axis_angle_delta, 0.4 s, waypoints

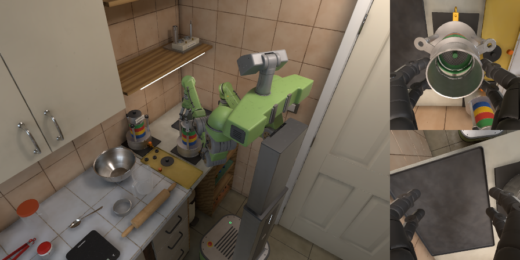R 445 -296 190, 0 0 -100, 8 100 0, 105, tips 19 -61 146, 18 61 146, -18 61 147, -18 -61 147. L 530 -40 300, 0 0 -100, -15 99 0, 74, tips 19 45 146, 18 -45 147, -18 -46 147, -18 46 147. Base. Camera -384 824 1221, 55 -55 -63, -71 -71 0

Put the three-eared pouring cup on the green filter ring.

right position: 0.0 0.0 0.0; gripper: 10.6; thumb: 0.0 0.0 0.0; index: 0.0 0.0 0.1; middle: 0.0 0.0 0.0; ring: 0.0 -0.1 0.0
left position: -0.1 0.0 -2.5; rotation: 0.11 0.11 -0.99 0.5; gripper: 5.9; thumb: -0.1 -2.9 -0.6; index: 0.2 4.3 -1.1; middle: 0.2 4.4 -1.1; ring: 0.2 -4.4 -1.1
base: 0.0 0.0 0.0
